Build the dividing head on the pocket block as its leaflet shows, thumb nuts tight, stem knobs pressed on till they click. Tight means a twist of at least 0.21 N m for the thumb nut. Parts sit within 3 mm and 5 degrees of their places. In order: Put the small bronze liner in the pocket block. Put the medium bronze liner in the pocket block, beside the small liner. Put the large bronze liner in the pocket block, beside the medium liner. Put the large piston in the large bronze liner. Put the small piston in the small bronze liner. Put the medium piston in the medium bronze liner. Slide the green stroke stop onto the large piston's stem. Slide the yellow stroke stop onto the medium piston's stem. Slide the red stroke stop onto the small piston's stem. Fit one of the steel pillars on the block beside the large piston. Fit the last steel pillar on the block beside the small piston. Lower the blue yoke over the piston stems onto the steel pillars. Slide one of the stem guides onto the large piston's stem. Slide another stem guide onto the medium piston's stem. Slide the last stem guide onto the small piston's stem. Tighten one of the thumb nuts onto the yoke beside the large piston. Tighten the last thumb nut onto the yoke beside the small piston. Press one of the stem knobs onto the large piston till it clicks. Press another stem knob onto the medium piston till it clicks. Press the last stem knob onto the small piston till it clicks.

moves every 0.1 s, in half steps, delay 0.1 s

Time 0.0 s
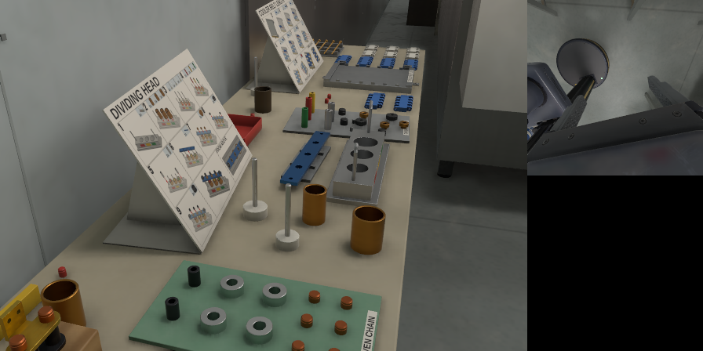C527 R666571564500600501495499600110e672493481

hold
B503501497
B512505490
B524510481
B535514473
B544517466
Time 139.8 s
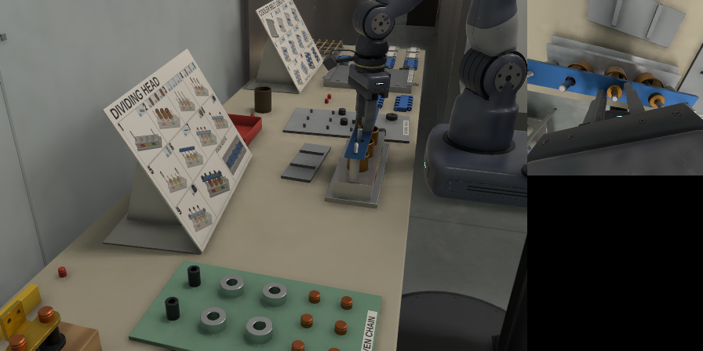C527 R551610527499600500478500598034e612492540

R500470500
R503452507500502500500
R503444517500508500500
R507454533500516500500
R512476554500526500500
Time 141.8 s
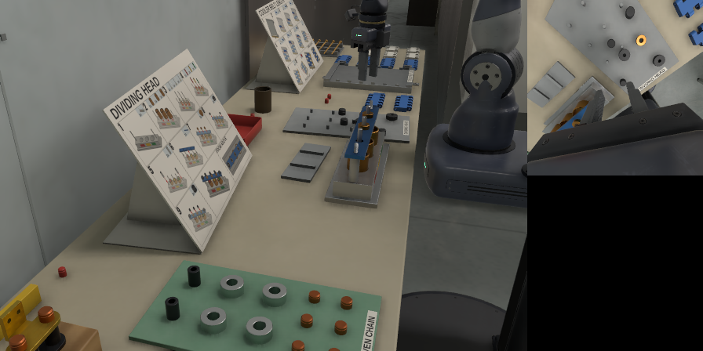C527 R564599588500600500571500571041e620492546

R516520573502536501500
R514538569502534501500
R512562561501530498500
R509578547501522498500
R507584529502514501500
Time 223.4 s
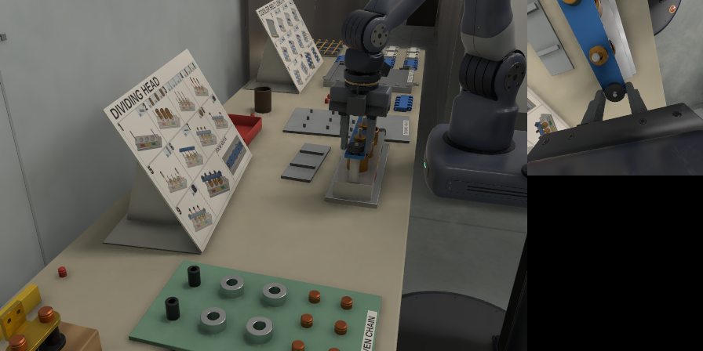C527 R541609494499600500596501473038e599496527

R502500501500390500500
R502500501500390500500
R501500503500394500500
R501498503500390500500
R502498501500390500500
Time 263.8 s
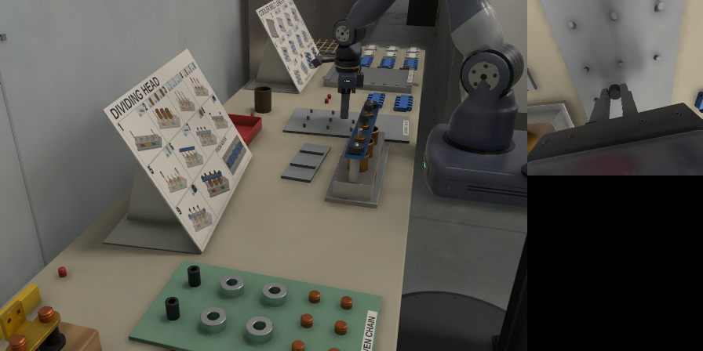C527 R552628599500600500512500599020e591502569

R498404460500496500500
R496412442500494500500
R495432425498492499500
R492446411498490499500
R492464401498488499500
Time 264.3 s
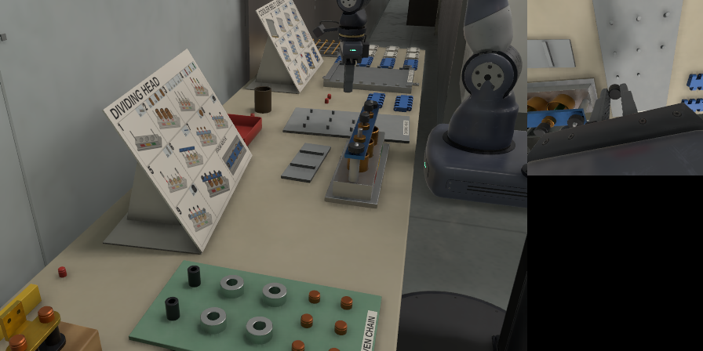C527 R551605584500600501507499600020e607494553

R490478395497488501500
R490486395499488502500
R490488395499488502500
R492488394498488499500
R490488392498488499500
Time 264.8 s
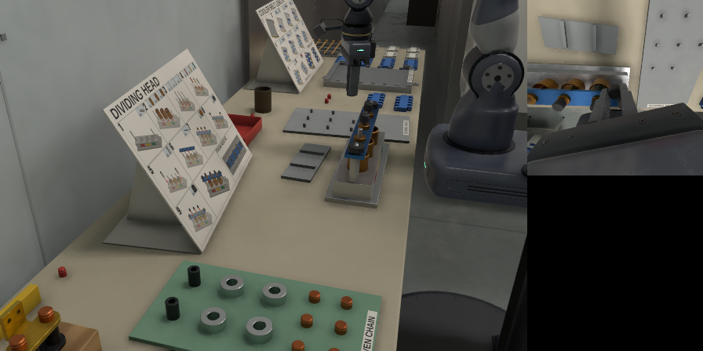C527 R548599555499600501495499600020e617492544

R490490392497488501500
R490490392497488501500
R489488394497488501500
R489488394500488500500
R491490405500488500500
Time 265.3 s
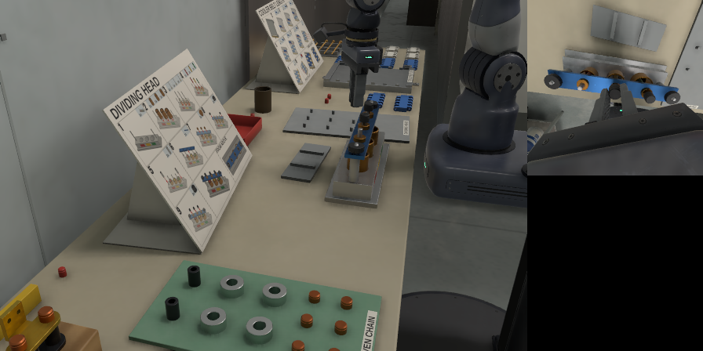C527 R545596525499600501484499599020e617492541

R492494415497490501500
R495504446497494501500
R498512474
R498510492
hold
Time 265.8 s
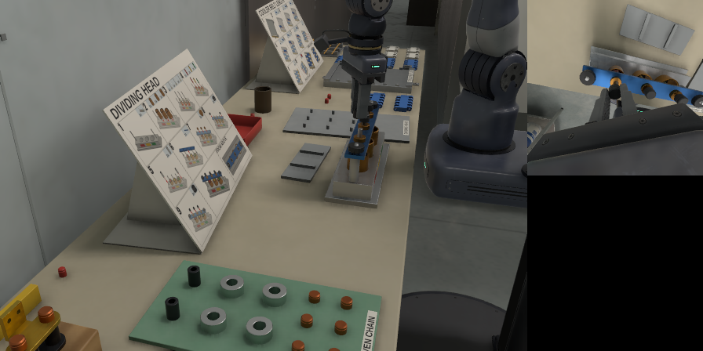C527 R544596509499600500478499598020e612492537

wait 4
R501500503
hold
hold
hold
R508512506
R513526506
R509526504
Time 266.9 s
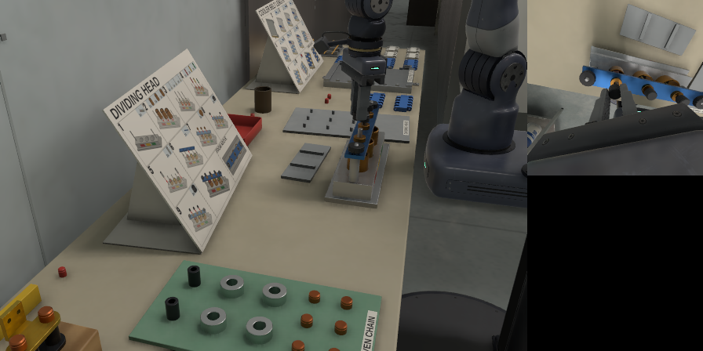C527 R544597509499600500478500598020e611493536

R506522502
R503520502
R501518503
R501516503
R502514501
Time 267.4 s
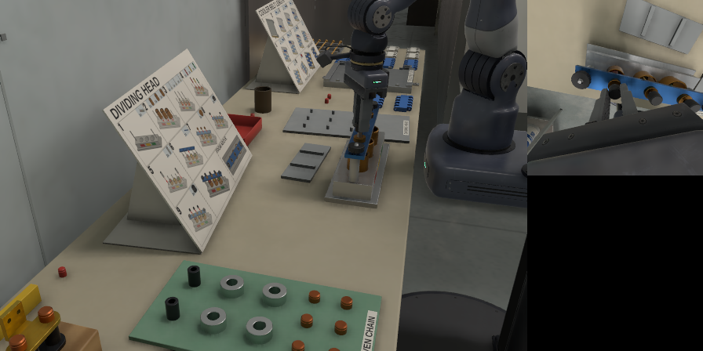C527 R546604509499600500478500598020e608493535

R502516501
R502520501
R502518501
hold
R501508503
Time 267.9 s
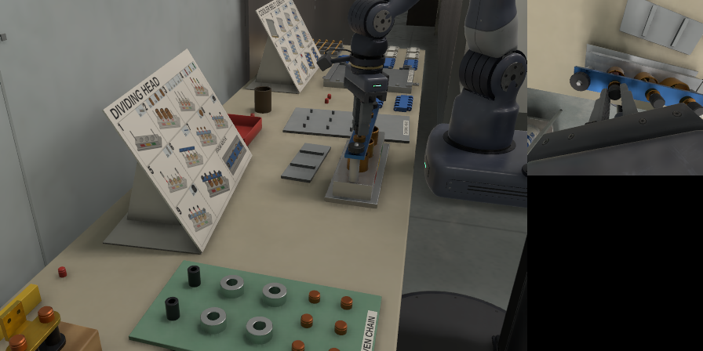C527 R546605509498600500478500598021e607493535

R501498503
R502488501
R502482501
R502486501
hold
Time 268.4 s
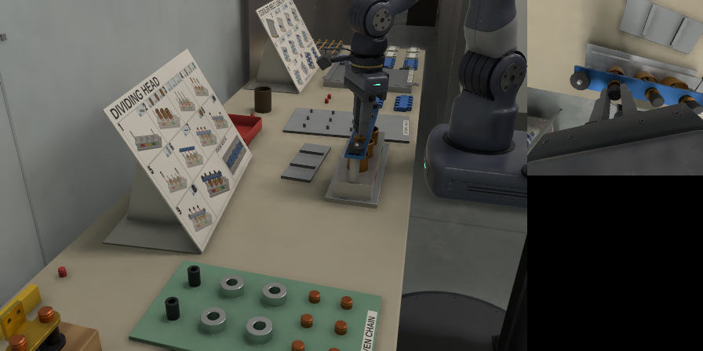C527 R546605509499600500478500598020e608493535

hold
R501496503
R501502503500500500510
R502504501500500500509
hold
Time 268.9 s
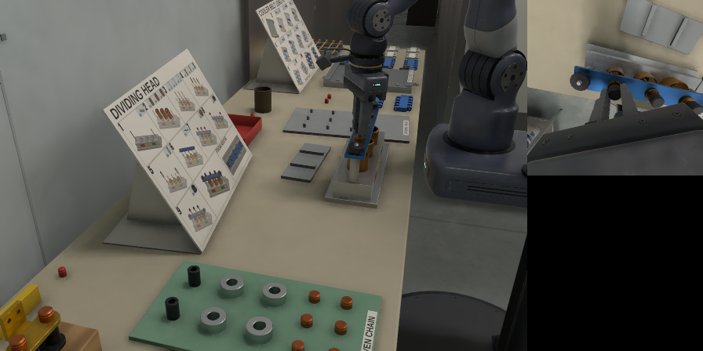C527 R546605509499600500478500598025e608493535

hold
R502498504
R501482503
R502464501
R508442498
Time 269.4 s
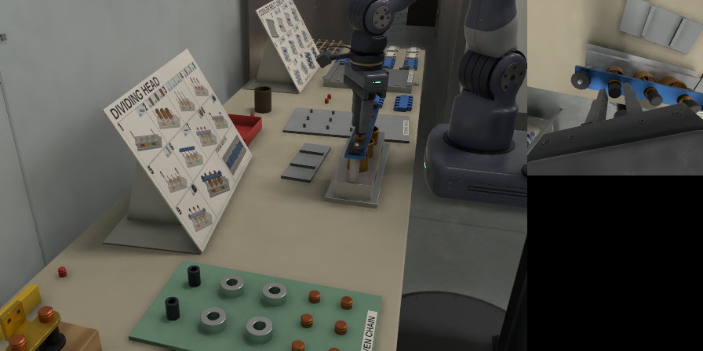C527 R546603509499600500478500598029e608493535

R519424496
R538426489
R552440487500500500540
R547458488500500500540
R534476492500500500540
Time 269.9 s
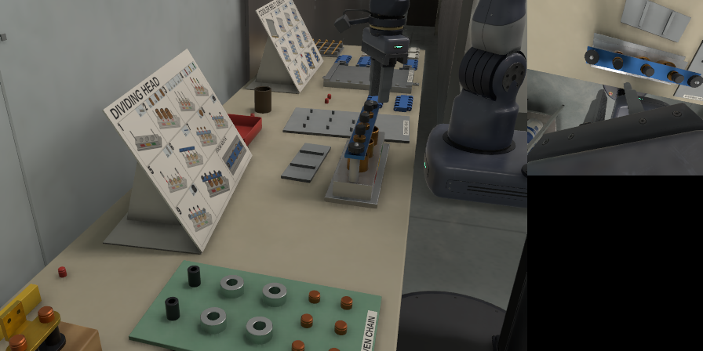C527 R555585507498600500478499598037e623491541

R517490497499500497540
R504496501499500497540
R499500502500500500540
R502500501500500500540
R502500501500500500533
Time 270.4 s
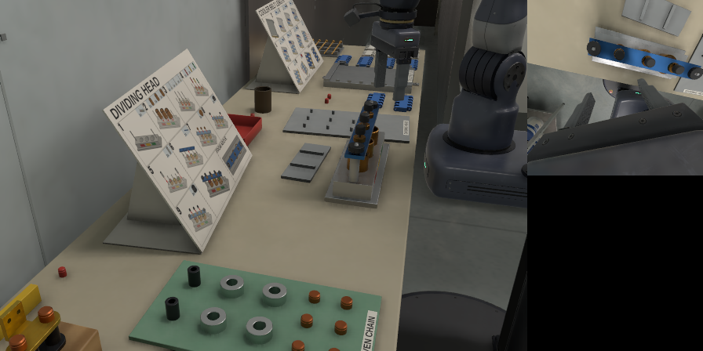C527 R558583506499600500478500598082e627491543

hold
hold
hold
hold
hold
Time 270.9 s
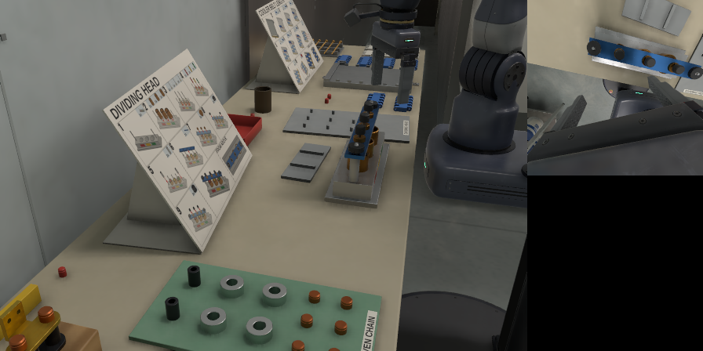C527 R558583506499600500478499598110e627491543

hold
hold
hold
hold
hold
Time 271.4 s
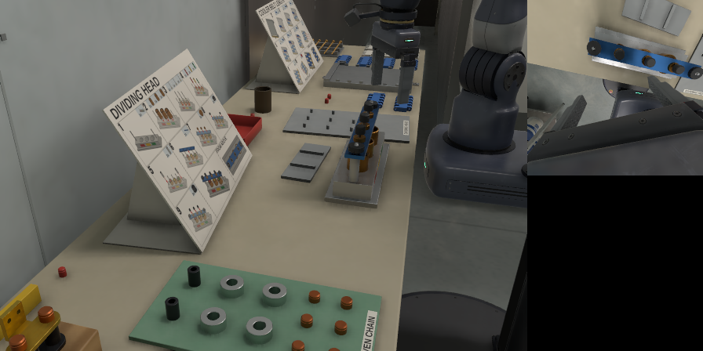C527 R558583506499600500478499598110e627491543

done
